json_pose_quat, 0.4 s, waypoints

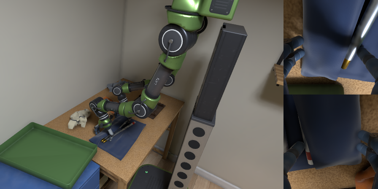R 404 -59 28, 6 -1 -100, 99 -13 6, 88, tips 0 -54 146, 12 52 147, -12 52 147. L 430 158 25, 7 -1 -100, -99 13 -7, 88, tips 0 53 145, 12 -52 146, -12 -52 146. Base. Camera -36 956 939, 25 -81 -52, -92 -37 13
{"right": {"position": [0.404, -0.059, 0.028], "rotation": [0.025, 0.752, 0.659, 0.020], "gripper": 0.088, "thumb": [0.000, -0.054, 0.146], "index": [0.012, 0.052, 0.147], "middle": [-0.012, 0.052, 0.147]}, "left": {"position": [0.430, 0.158, 0.025], "rotation": [0.023, -0.658, 0.752, -0.026], "gripper": 0.088, "thumb": [0.000, 0.053, 0.145], "index": [0.012, -0.052, 0.146], "middle": [-0.012, -0.052, 0.146]}, "base": [0.000, 0.000, 0.000]}

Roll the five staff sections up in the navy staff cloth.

{"right": {"position": [0.406, -0.059, 0.027], "rotation": [0.014, 0.752, 0.659, 0.010], "gripper": 0.087, "thumb": [0.000, -0.052, 0.146]}, "left": {"position": [0.432, 0.158, 0.024], "rotation": [0.012, -0.658, 0.753, -0.012], "gripper": 0.087, "thumb": [0.000, 0.052, 0.146], "index": [0.012, -0.051, 0.147], "middle": [-0.012, -0.052, 0.147]}}
